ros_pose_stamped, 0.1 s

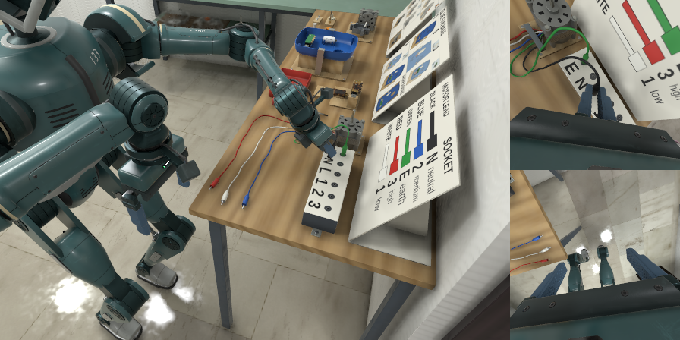R 412 -128 242, 0 0 -100, 0 -100 0, 110. L 613 282 119, 46 35 -82, 76 -63 15, 11. Base. Camera 725 -427 730, -29 64 -71, 90 43 1
right_pose: {position: {x: 0.4116, y: -0.1280, z: 0.2421}, orientation: {x: -1.000, y: 0.000, z: 0.000, w: 0.000}}
right_gripper: {position: 0.1100}
left_pose: {position: {x: 0.6125, y: 0.2824, z: 0.1189}, orientation: {x: -0.854, y: -0.424, z: -0.297, w: 0.059}}
left_gripper: {position: 0.0114}
base: {forward: 0.0000, left: 0.0000, turn_left: 0.000}

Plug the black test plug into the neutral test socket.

right_pose: {position: {x: 0.4119, y: -0.1277, z: 0.2418}, orientation: {x: -1.000, y: 0.000, z: 0.000, w: 0.000}}
left_pose: {position: {x: 0.6288, y: 0.3009, z: 0.1175}, orientation: {x: -0.854, y: -0.349, z: -0.369, w: 0.114}}
left_gripper: {position: 0.0000}
